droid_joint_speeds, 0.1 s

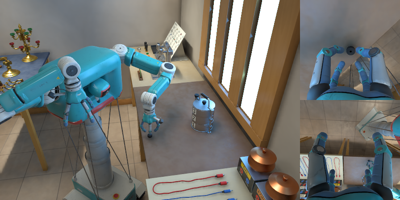R joints 91 86 -50 124 123 -107 -23, 314 -301 1161, 0 0 -100, 0 100 0, 126, tips 0 -73 123, 72 0 123, 0 72 123, -72 0 123. L joints 67 35 -74 107 -109 87 29, 386 96 834, 0 0 -100, 58 -81 0, 43, tips 0 28 123, 28 0 123, 0 -28 123, -28 0 123. Torso joints 437. Base. Camera 1040 -822 1761, -49 69 -54, 83 56 -3

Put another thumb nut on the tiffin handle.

[0.00, 0.00, 0.00, 0.00, 0.00, 0.00, 0.00, 0.00, 0.000, 0.000, 0.000, 0.000, 0.000, 0.000, 0.000, 0.000, 0.000, 0.000, 0.000, 0.000, -0.11, -0.05, -0.09, -0.12, -0.14, -0.12, -0.06, 0.66, 0.000, 0.000, 0.000, 0.000, 0.000, 0.000, 0.000, 0.000, 0.000, 0.000, 0.000, 0.000, 0.000, 0.000, 0.000, 0.00]
